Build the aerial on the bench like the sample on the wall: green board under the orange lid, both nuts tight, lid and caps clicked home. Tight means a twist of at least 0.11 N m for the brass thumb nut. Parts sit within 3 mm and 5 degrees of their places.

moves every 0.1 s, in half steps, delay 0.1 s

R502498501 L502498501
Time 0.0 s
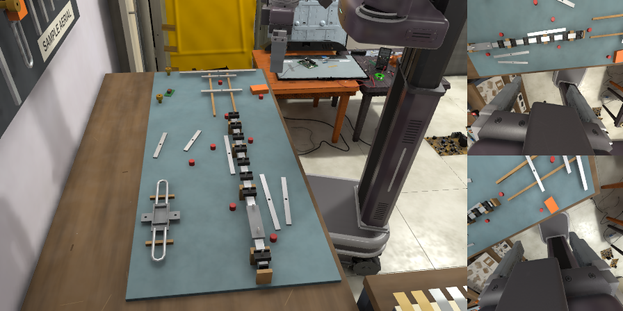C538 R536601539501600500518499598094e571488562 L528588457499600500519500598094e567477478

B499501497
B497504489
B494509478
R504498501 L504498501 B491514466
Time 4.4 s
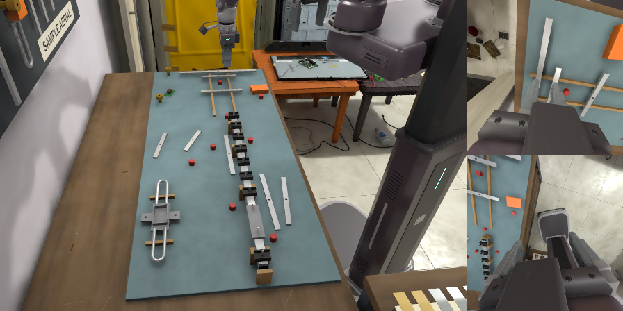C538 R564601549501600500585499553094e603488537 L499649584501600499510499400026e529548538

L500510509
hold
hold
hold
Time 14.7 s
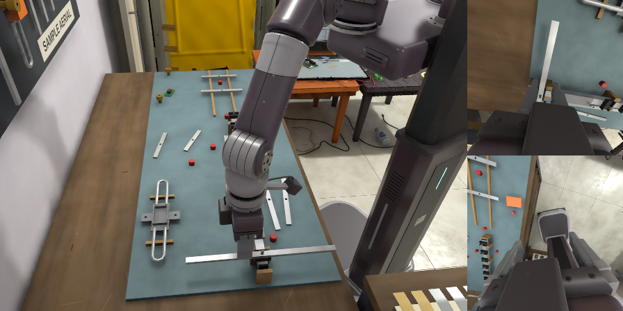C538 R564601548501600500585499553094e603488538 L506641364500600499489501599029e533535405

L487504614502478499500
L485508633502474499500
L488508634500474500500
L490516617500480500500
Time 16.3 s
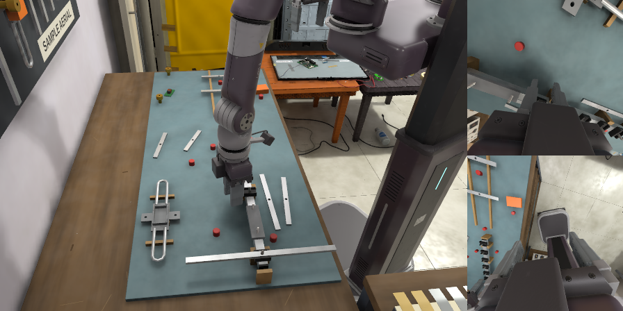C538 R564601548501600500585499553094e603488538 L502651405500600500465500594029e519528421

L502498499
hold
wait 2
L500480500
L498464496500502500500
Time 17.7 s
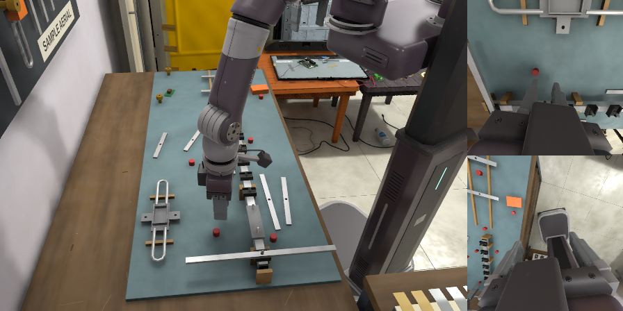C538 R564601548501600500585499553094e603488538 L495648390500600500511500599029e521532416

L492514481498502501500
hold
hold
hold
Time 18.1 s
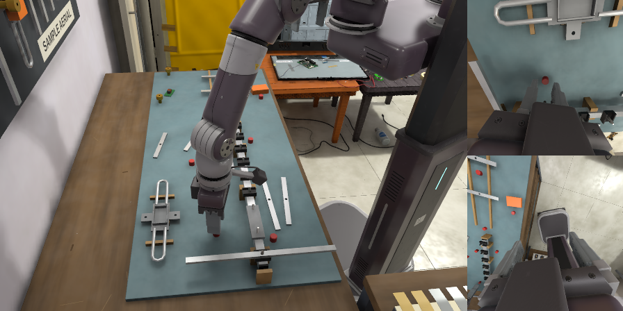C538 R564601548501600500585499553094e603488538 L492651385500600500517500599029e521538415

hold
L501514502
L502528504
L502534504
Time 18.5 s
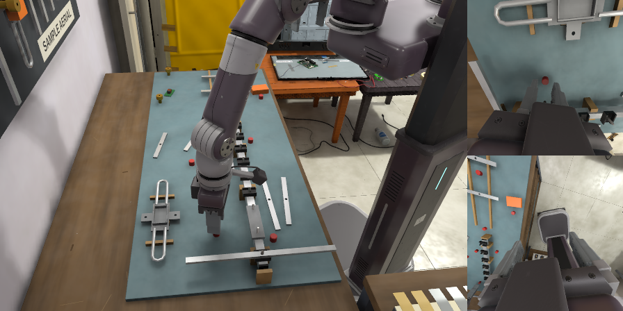C538 R564601548501600500585499553094e603488538 L492652385500600500516500599029e521539415

L501530502
L503518501
L503506501
L503500501
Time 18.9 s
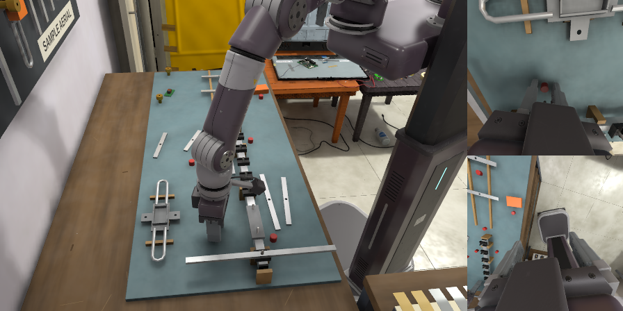C538 R564601548501600500585499553094e603488538 L492659385500600500516500599029e521545415

hold
L501498502500500500470
hold
hold
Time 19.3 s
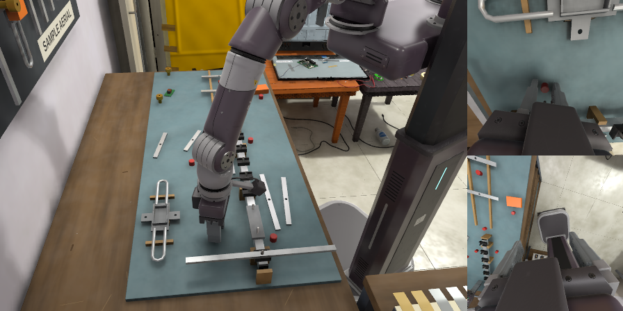C538 R564601548501600500585499553094e603488538 L492659385500600500516500599025e521545415

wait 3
L503496501
L504480498
L508462493
L526448477
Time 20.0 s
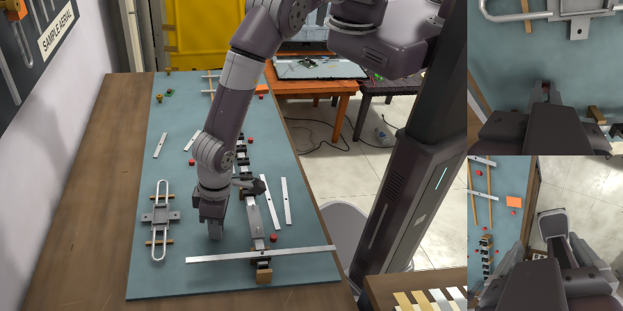C538 R564601548501600500585499553094e603488538 L493658385500600500516500599014e521544415

L546444459
L563442443
L570446435
L572454432
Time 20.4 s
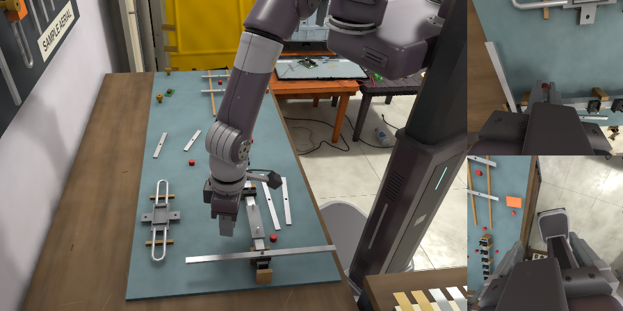C538 R564601548501600500585499553094e603488538 L501647378499600500516500599014e527534410

L570464435
L555482450
L536500469
L517506486
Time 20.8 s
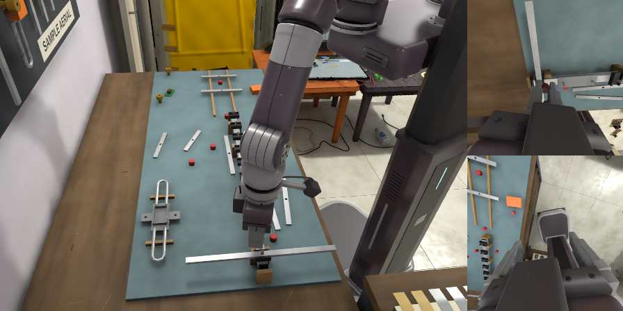C538 R564601548501600500585499553094e603488538 L514640365500600500516500599014e537531404

L504504495
hold
hold
hold
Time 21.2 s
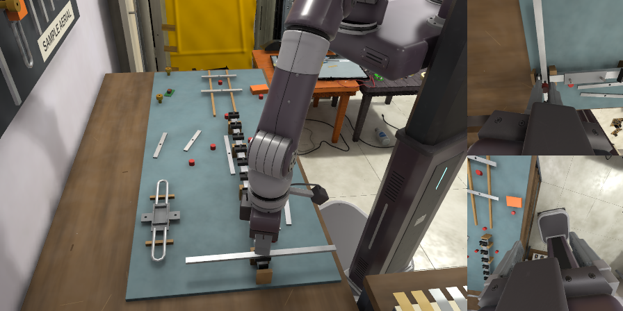C538 R564601548501600500585499553094e603488538 L516641362500600500516500599014e539533403

hold
hold
hold
L502498504
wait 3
L501502502
L502506504
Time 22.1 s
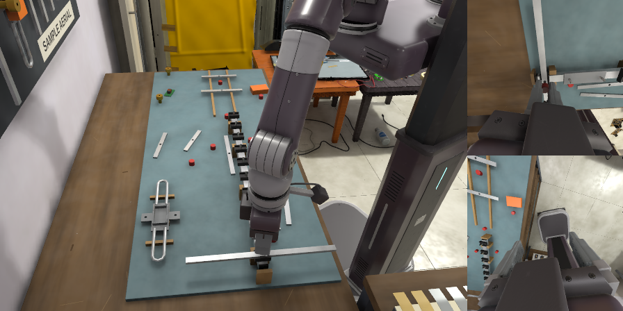C538 R564601548501600500585499553094e603488538 L516641363500600500516500599014e539532403

L502510504
L501512502
L501512502
L501512502
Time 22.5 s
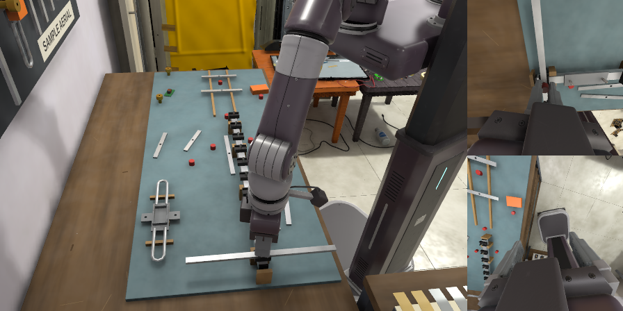C538 R564601548501600500585499553094e603488538 L516643363500600500516500599014e538534403

L502510504
L502508504
hold
L502506504
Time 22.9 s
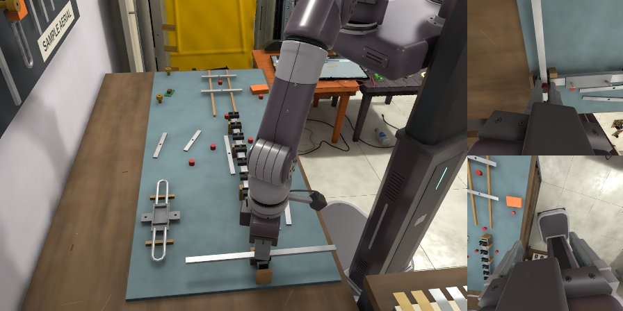C538 R564601548501600500585499553094e603488538 L516645363500600500516500599014e538536403

hold
hold
L502502504500500500513
L502498504
hold
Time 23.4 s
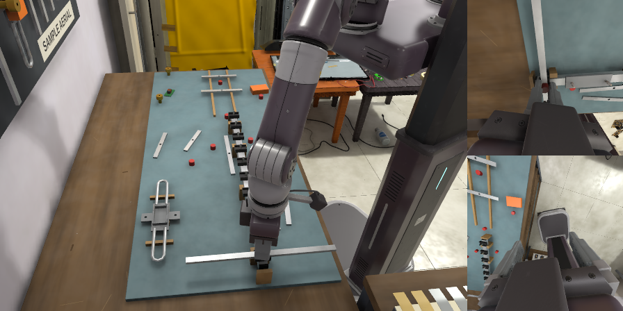C538 R564601548501600500585499553094e603488538 L516645363500600500516500599028e538536403

L501488502
L502470504
L501450506500500500491
L502454521500510500500
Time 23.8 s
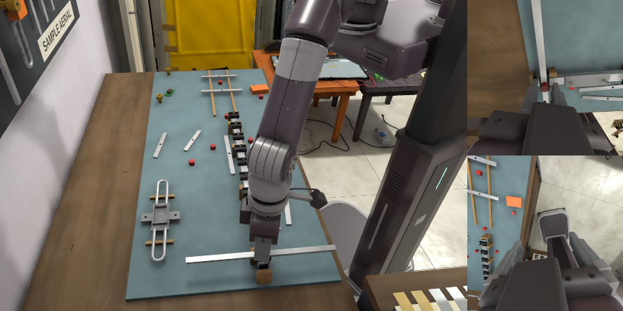C538 R564601548501600500585499553094e603488538 L516643363500600500516500599027e538534403

L507470542500522500500
L510490569500544500500
L512500594502562499500
L514506606502574499500
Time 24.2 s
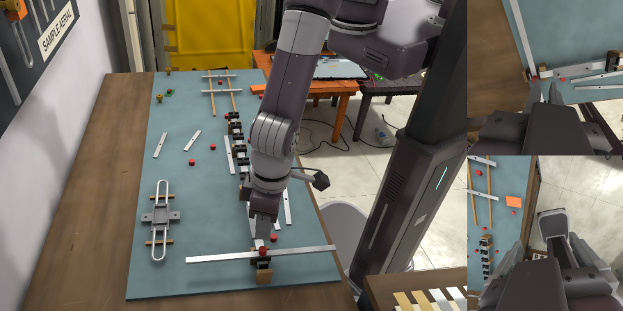C538 R564601548501600500585499553094e603488538 L517637371500600499532501595018e538524406

L513508609503578501500
L516508610503578501500
L515508608500578500500
L516512610500578500500
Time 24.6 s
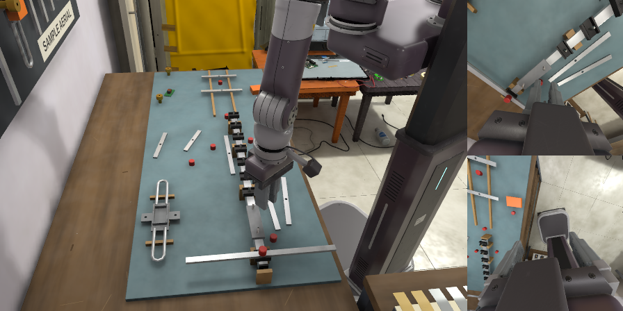C538 R564601548501600500585499553094e603488538 L520639393500600500577500564018e535517413

L515516608502574499500
L514522597503554501500
L512530577501532502500
L510538549500514500500
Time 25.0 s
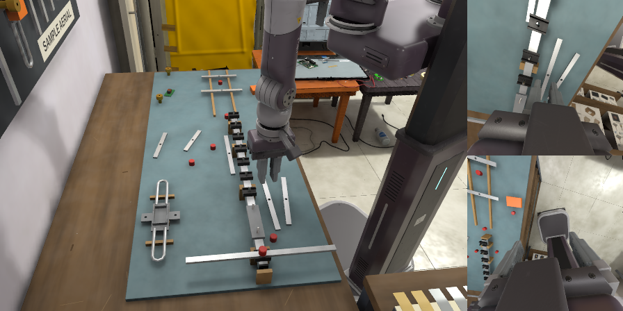C538 R564601548501600500585499553094e603488537 L522643414500600500598500519018e529517420

L506542524
L502528508
L501512502
hold
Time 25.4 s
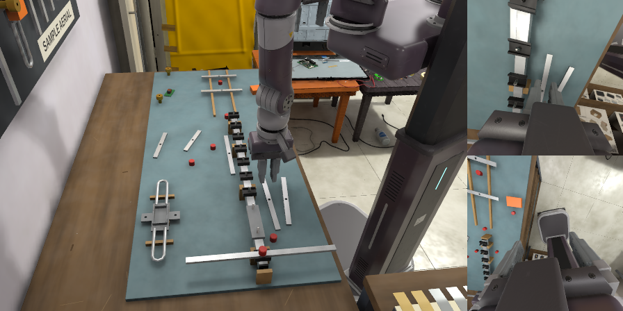C538 R564601548501600500585499553094e603488537 L523650421500600500599500513018e525524421

L503498501
hold
hold
hold
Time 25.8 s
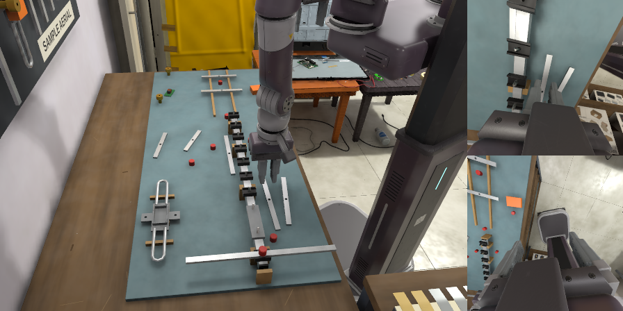C538 R564601548501600500585499553094e603488538 L524651421500600500599500513018e525524421

hold
L502500499
hold
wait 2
L502514499
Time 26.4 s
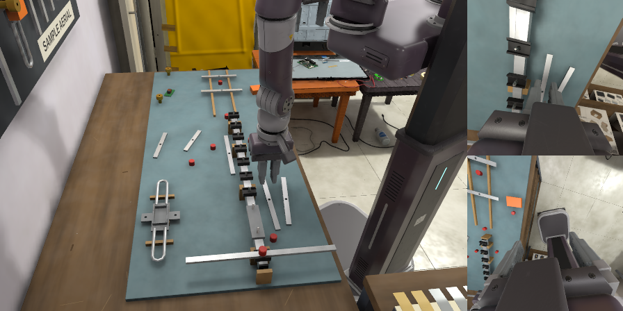C538 R564601548501600500585499553094e603488538 L524651420500600500599500513018e525524421

L501532497
L501536497
L502530499
L503520501
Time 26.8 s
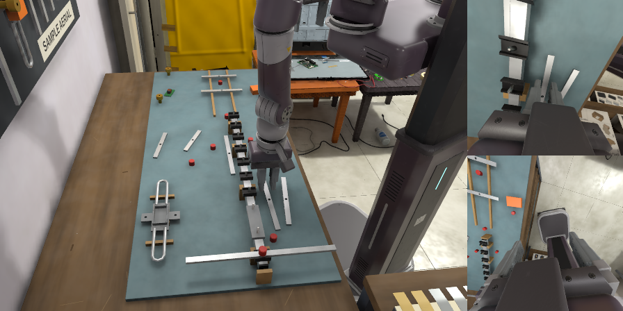C538 R564601548501600500585499553094e603488538 L523657420500600500599500513018e525530420

L503512501
hold
L500502500500502500481
hold
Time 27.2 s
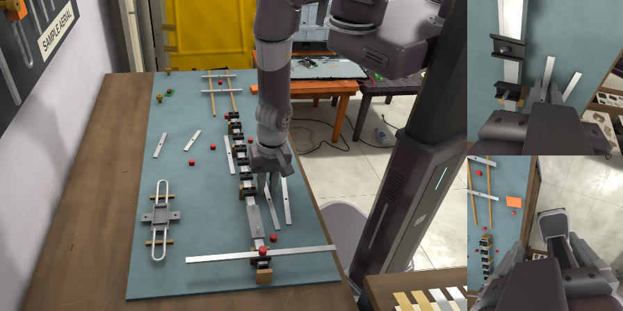C538 R564601548501600500585499553094e603488538 L524660420500600500599500513016e524533420

hold
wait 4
L501498502
L501492502
L500468500
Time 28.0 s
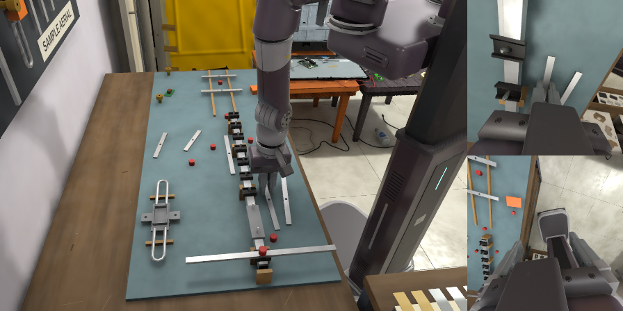C538 R564601548501600500585499553094e603488538 L523660420500600500599500512010e524533420

L499442498500496500500
L492422493500480500500
L482418487500462500500
L475436484500442500500
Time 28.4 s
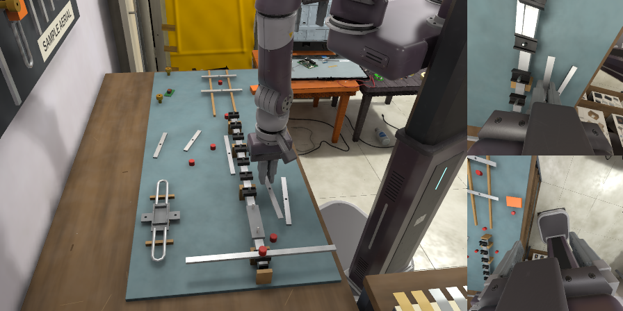C538 R564601548501600500585499553094e603488538 L522647419500600500598500521010e526523421

L474462482502428499500
L474482482502422499500e496490505
L474490482500420500500e493498504
L475494484497422499500e490502503
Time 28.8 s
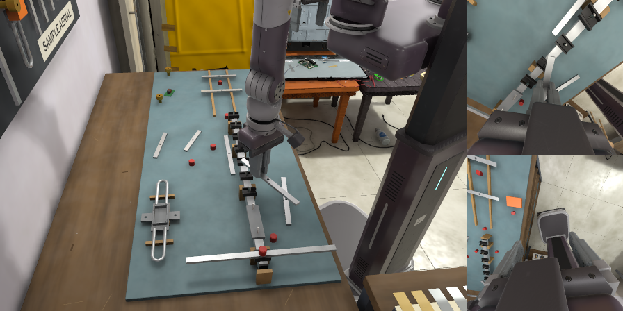C538 R564601548501600500585499553094e603488537 L517640415500600500575500566010e526515423

L475494484498420501500e489504501
L475496484500420500500e491506500
L475496484500422500500e494506501
L474496482500428500500
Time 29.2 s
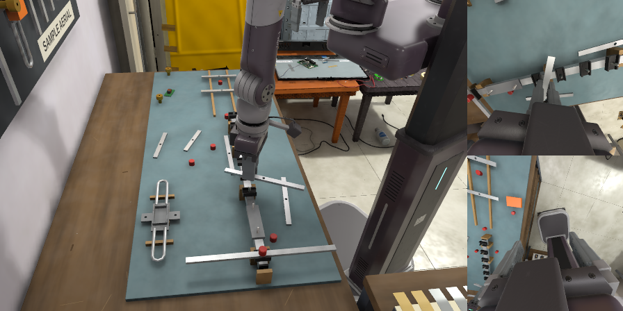C538 R564601548501600500585499553094e603488538 L511640412500600500527500596010e525515424

L474498482498438501500
L471502479500462500500
L469508480500486500500
L479508486
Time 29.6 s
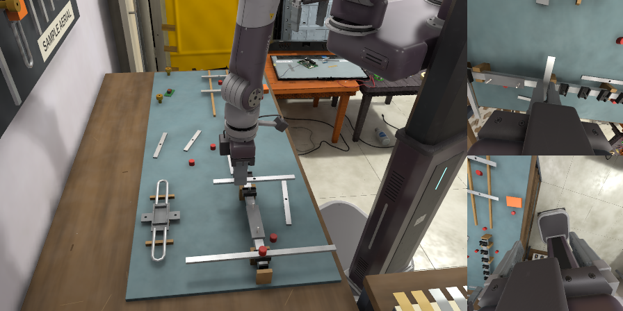C538 R564601548501600500585499553094e604488537 L505640408500600500491500600010e523517424

L493504495
hold
hold
hold
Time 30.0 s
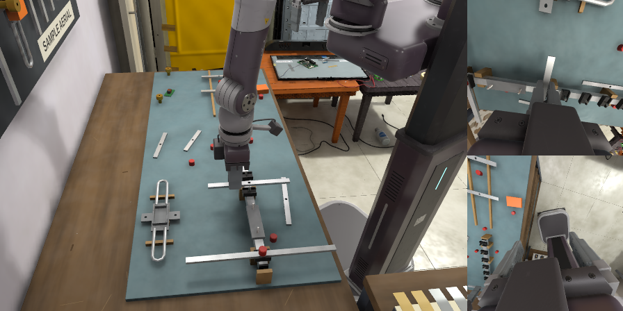C538 R564601548501600500585499553094e604488537 L503641406500600500491500600010e522519423

hold
L503506501500498500500
L504512503
L505514504
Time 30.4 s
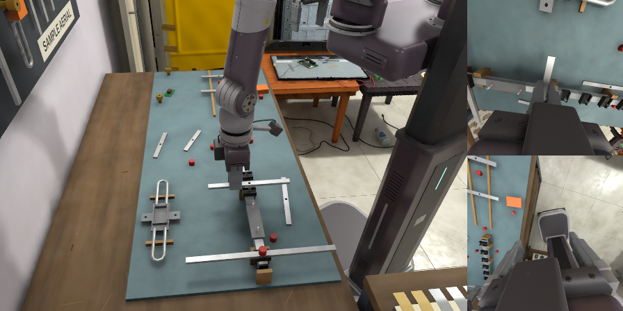C538 R564601548501600500585499553094e604488537 L503642406500600500490500599010e522520423

L504514503
L503514501
L503516501
L503514501
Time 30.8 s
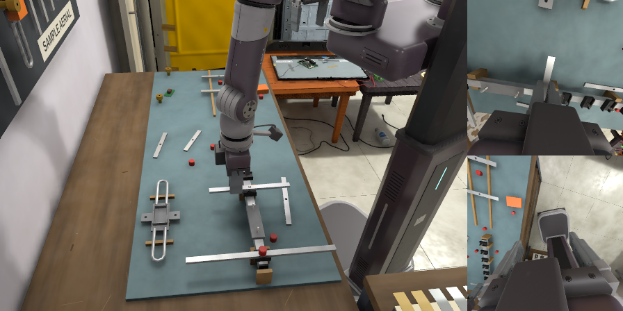C538 R564601548501600500585499553094e604488537 L503645407500600500490500599010e521523422

L503510501
hold
hold
L501502502
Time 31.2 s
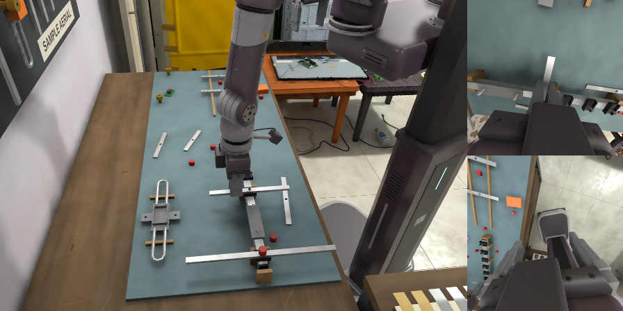C538 R564601548501600500585499553094e604488537 L503647407500600500490500599010e521525422

L501502502500500500512
L503500501
hold
hold
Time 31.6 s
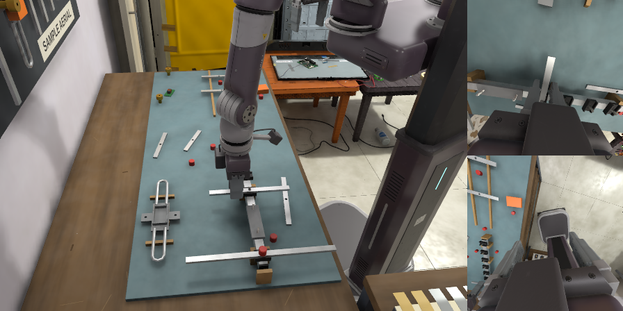C538 R564601548501600500585499553094e604488537 L503648407500600500490500599022e521525422

L501492502
L502476504
L503460510500500500507
L506460528
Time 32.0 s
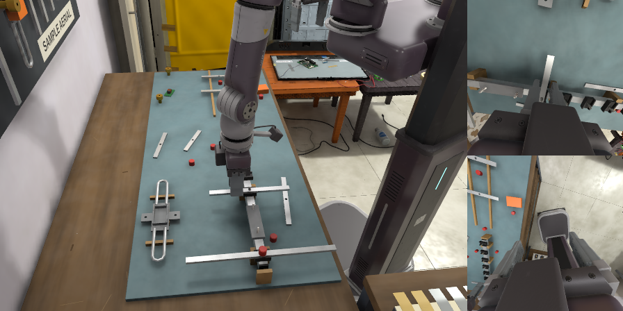C538 R564601548501600500585499553094e604488537 L504645407500600500490500599023e521523422

L512470555
L517484586
L520494609
L524500621
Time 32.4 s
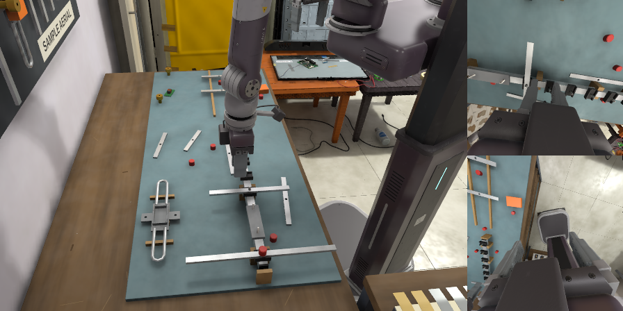C538 R564601548501600500585499553094e604488537 L506640421500600500490500599029e520515429

L525500623
L527502622
L525502623e464504592
L524506621e465510599
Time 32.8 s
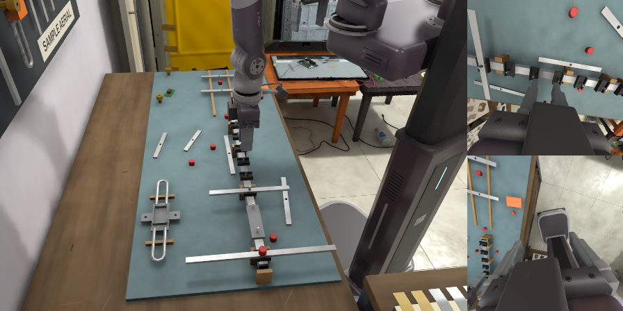C538 R564601548501600500585499553094e604488537 L511640446500600499490501599029e514514444

L525512618e468518606
L524524603e474530598
L519532581503502501500
L513540550
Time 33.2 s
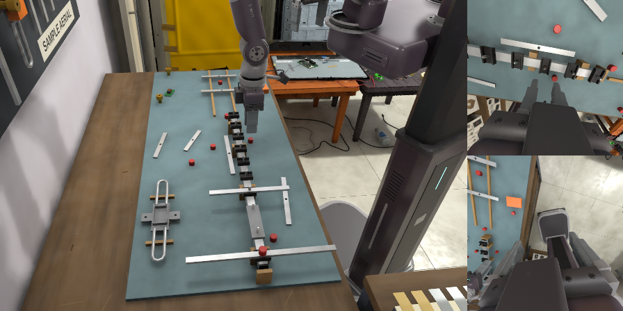C538 R564601548501600500585499553094e603488538 L515644469500600499490501599029e508517466

L507540521
L503528505
hold
hold
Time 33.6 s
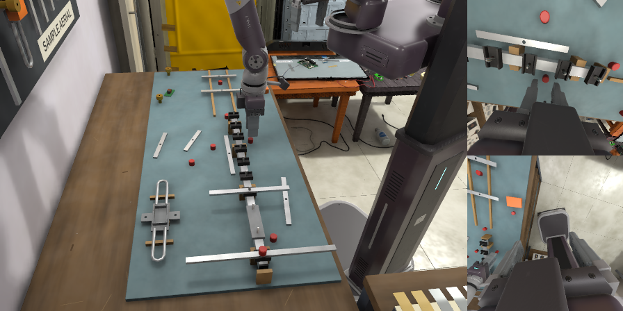C538 R564601548501600500585499553094e603488537 L516651473500600500490500600029e505525473

hold
hold
L502500499
L502502499
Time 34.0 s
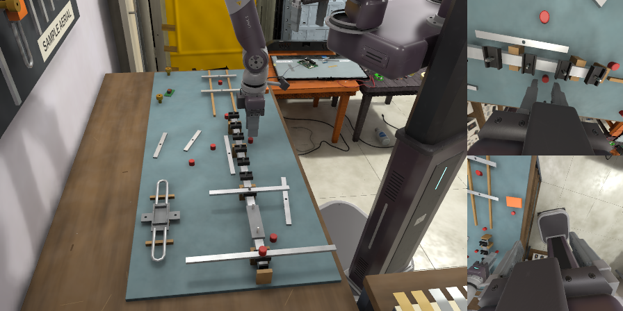C538 R564601548501600500585499553094e603488538 L516651473500600500490500600029e505525473

L500516500
L498530501
L501536502
L501532502498500501500
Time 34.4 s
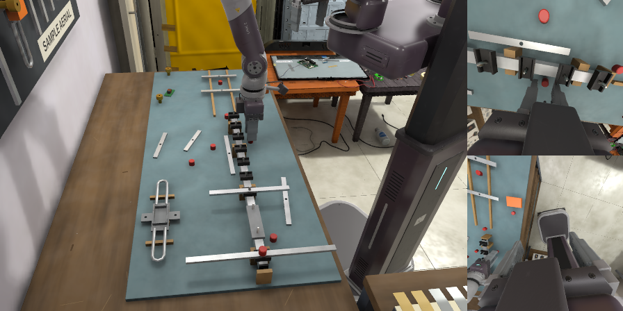C538 R564601548501600500585499553094e603488538 L516656473500600500490500600029e504529473

L502520499
L502508499500500500470
hold
hold
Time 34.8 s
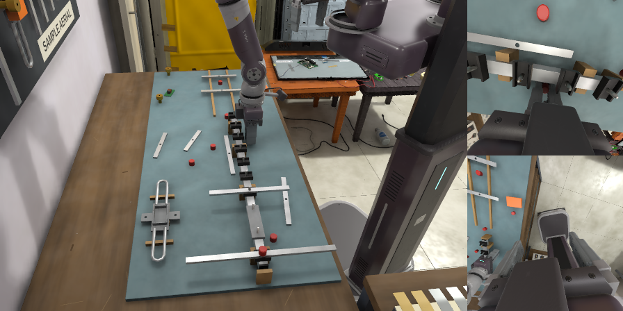C538 R564601548501600500585499553094e603488538 L515659474500600500490500600014e503534473

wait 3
L504494500
L504470498
L502444495
L500428484
